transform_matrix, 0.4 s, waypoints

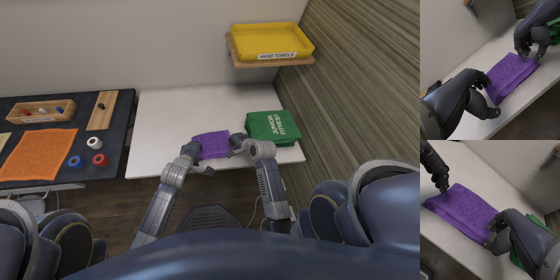R 411 -152 856, 1 10 -100, 99 16 3, 24, tips 16 31 122, 21 68 125, 4 71 125, -13 73 121, -27 76 109. L 380 16 875, 14 -15 -98, -96 21 -17, 62, tips 15 -9 125, 21 -85 125, 4 -85 125, -12 -86 121, -28 -88 109. Base. Head -6 60. Camera 98 -7 1511, 50 -5 -87, -11 -99 0
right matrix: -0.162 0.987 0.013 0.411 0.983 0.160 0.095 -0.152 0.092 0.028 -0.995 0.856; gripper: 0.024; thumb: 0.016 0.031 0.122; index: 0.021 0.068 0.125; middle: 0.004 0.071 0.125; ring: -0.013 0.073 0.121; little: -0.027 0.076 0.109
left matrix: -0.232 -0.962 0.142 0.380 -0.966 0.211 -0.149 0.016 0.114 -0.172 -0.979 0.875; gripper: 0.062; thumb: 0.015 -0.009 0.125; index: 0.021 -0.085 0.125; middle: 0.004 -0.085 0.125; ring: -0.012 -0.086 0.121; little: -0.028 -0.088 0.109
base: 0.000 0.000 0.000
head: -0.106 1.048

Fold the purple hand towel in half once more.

right matrix: -0.128 0.986 -0.110 0.419 0.989 0.135 0.056 -0.150 0.070 -0.102 -0.992 0.831; gripper: 0.036; thumb: 0.015 0.021 0.124; index: 0.021 0.072 0.126; middle: 0.004 0.072 0.125
left thumb: 0.015 -0.008 0.125; little: -0.028 -0.087 0.109
